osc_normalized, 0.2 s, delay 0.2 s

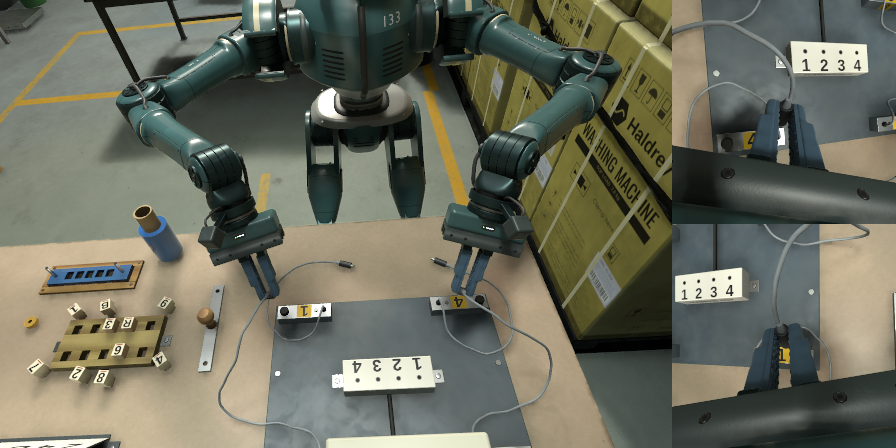R 623 -190 952, 50 23 -84, 20 -97 -15, 11. L 633 122 945, 48 -27 -84, -27 -95 16, 11. Base. Camera 956 -38 1493, -65 -5 -76, 2 100 -9

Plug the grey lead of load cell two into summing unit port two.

[0.060, 0.110, -0.069, 0.005, -0.185, 0.079, 0.99, 0.040, -0.162, -0.089, -0.023, -0.193, -0.068, 1.00, 0.000, 0.000, 0.000]
